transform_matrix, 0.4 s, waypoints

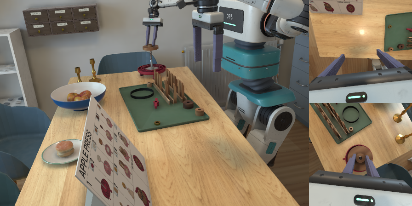R 326 -680 220, 27 27 -92, 71 -70 1, 36. L 420 319 356, 0 0 -100, 0 -100 0, 128. Base. Camera 863 1198 640, -25 -88 -40, -95 30 -6
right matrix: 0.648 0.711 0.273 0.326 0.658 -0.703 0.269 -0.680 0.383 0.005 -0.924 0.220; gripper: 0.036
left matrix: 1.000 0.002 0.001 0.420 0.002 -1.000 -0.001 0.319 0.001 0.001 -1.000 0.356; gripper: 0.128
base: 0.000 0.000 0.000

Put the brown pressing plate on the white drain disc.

right matrix: 0.648 0.711 0.273 0.326 0.655 -0.704 0.276 -0.679 0.389 0.000 -0.921 0.155; gripper: 0.026
left matrix: 1.000 0.002 0.001 0.420 0.002 -1.000 -0.001 0.320 0.001 0.001 -1.000 0.356
